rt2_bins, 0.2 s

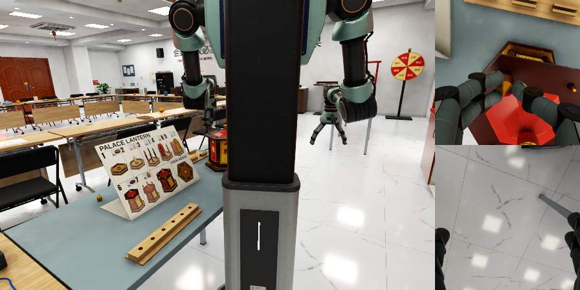R 453 -321 923, 0 0 -100, 0 100 0, 126, tips 0 -75 146, 12 74 147, -12 74 147. L 532 282 985, -7 3 -100, 96 -26 -7, 8, tips 0 13 143, 12 -12 145, -12 -13 145. Base. Camera -754 -2 1249, 94 18 -28, 18 -98 -3

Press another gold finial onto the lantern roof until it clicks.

0 128 128 128 128 128 128 0 128 128 128 128 128 128 128 128 128 128 129 120 128 128 128 255 128 128 128 128 128 128 128 128 128 128 128 128
